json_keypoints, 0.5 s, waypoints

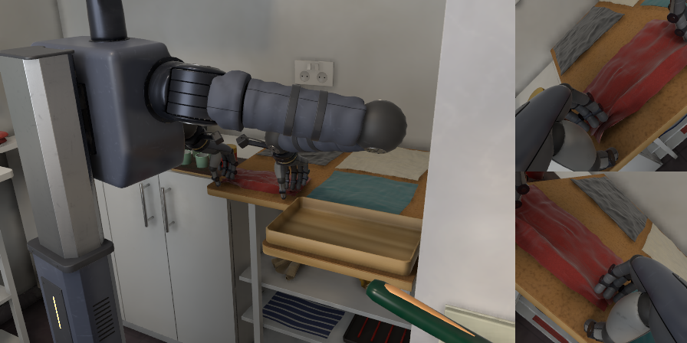R 425 -160 884, 6 5 -100, 93 36 8, 37, tips 15 21 125, 21 73 126, 4 73 125, -13 73 121, -28 75 109. L 386 28 885, 8 -2 -100, -100 1 -8, 37, tips 15 -21 124, 21 -73 125, 4 -72 125, -13 -73 122, -27 -75 109. Base. Camera -543 -867 1421, 71 59 -37, 63 -78 -3
{"right": {"points": [417.6, -166.2, 1003.1, 399.0, -170.3, 881.3, 451.8, -149.9, 885.8], "thumb": [14.8, 20.7, 124.7], "index": [21.1, 72.5, 125.6], "middle": [3.9, 72.5, 125.0], "ring": [-12.6, 72.9, 121.3], "little": [-27.7, 74.9, 109.4]}, "left": {"points": [376.2, 31.3, 1004.2, 357.2, 28.6, 882.4, 413.8, 28.2, 886.8], "thumb": [14.8, -20.8, 124.5], "index": [21.1, -72.7, 125.4], "middle": [3.9, -72.4, 125.2], "ring": [-12.5, -73.0, 121.9], "little": [-27.2, -74.8, 109.0]}, "base": [0.0, 0.0, 0.000]}

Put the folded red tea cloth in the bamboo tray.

{"right": {"points": [406.3, -165.4, 1003.1, 383.4, -174.5, 882.2, 436.7, -152.9, 884.2], "thumb": [14.8, 20.6, 123.8], "index": [21.2, 72.6, 125.6], "middle": [3.9, 72.6, 124.9], "ring": [-12.6, 73.0, 121.3], "little": [-27.5, 74.8, 109.4]}, "left": {"points": [365.7, 26.2, 1004.3, 341.3, 26.1, 883.4, 398.3, 25.7, 885.3], "thumb": [15.2, -21.3, 123.8], "index": [21.1, -72.8, 125.3], "middle": [3.9, -73.0, 125.8], "ring": [-12.7, -73.4, 122.1], "little": [-27.1, -74.9, 108.9]}, "base": [0.0, 0.0, 0.001]}
